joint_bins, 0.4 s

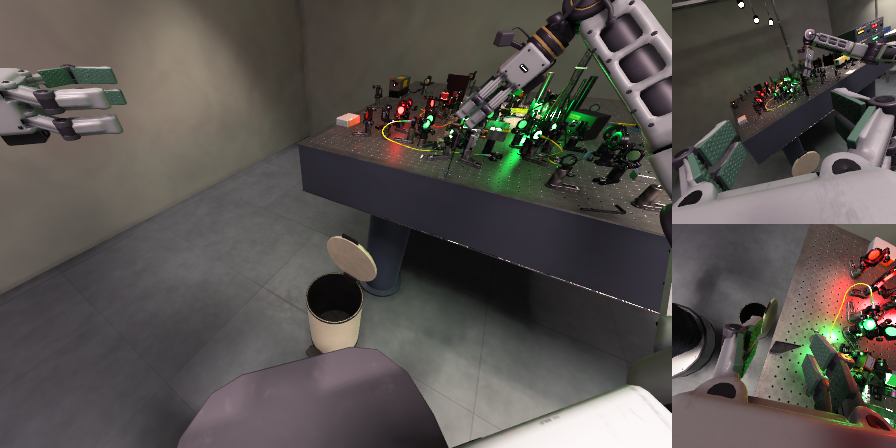R joints 93 67 -56 75 -77 98 -34, 622 -478 1076, 38 42 -83, 74 -67 0, 64. L joints 45 41 -1 109 -68 72 -30, 545 193 1157, 29 -96 -7, -96 -28 -8, 112. Torso joints 141. Camera 108 -21 1236, 74 -18 -64, -24 -97 0

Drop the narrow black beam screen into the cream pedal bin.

121 128 127 132 128 120 129 145 128 128 128 128 128 128 128 255 128
